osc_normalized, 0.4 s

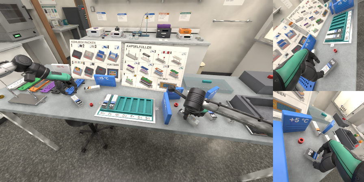R 443 -247 910, 0 0 -100, 64 -77 0, 18, tips 15 24 125, 15 70 125, 7 44 74, -10 40 66, -21 39 59. L 533 407 971, -1 -1 -100, -64 77 0, 17, tips 15 -24 124, 15 -69 125, 7 -43 74, -10 -40 66, -22 -39 59. Base. Head 3 36. Camera 126 5 1343, 75 4 -66, 5 -100 0

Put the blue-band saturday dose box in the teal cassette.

[0.000, 0.000, 0.000, 0.000, 0.000, 0.000, 1.00, 0.006, 0.067, -0.023, 0.012, -0.061, -0.023, 0.000, 0.001, -0.017, 0.000, 0.000, -0.015, 0.004, -0.003, -0.017, 0.000, 0.000, 0.000, 0.000, 0.000, 0.000, 0.63, 0.000, 0.000, 0.000, 0.000, 0.000, 0.000, 0.000, 0.000, 0.000, 0.000, 0.000, 0.000, 0.000, 0.000, 0.000, 0.000, 0.000, 0.000, 0.000, 0.000]
